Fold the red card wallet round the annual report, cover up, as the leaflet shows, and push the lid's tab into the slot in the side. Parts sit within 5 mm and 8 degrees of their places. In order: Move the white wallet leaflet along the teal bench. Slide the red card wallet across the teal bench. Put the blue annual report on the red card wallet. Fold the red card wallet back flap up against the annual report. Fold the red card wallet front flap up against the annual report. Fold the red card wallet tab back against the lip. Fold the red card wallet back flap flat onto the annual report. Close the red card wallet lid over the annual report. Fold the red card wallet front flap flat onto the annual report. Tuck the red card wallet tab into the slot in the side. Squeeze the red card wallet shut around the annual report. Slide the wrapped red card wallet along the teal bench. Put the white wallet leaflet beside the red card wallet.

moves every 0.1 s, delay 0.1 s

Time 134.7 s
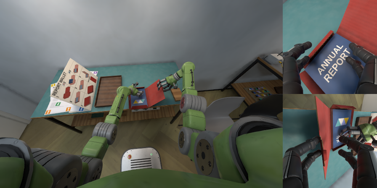C555 R541659376439579493422439492041t519472647i518528647m482528647r482472647e561602306 L492683390540569560571518432085t518551647i518450647m482441643r482551644e455625277 E495555

L500508494497494498500t500494500i500503500m500508503r500499502
L500508495497494497500i500504500m500513504r500493503
L500508495496495497500t500495500i500510500m500517503r500485503
Lt500487499i500523498m500529500r500473500
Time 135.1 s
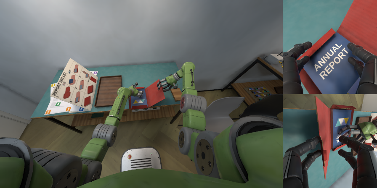C555 R541659376439579493422439492041t519472647i518528647m482528647r482472647e561602306 L492683389538570561577512438078t518546646i518452646m482444644r482552644e455625276 E495555

Lt500476496i500536492m500541494r500459494
Lt500472494i500539488m500540489r500454489
Lt500506501i500488502m500490502r500507502
Lt500521504i500470507m500472506r500531507
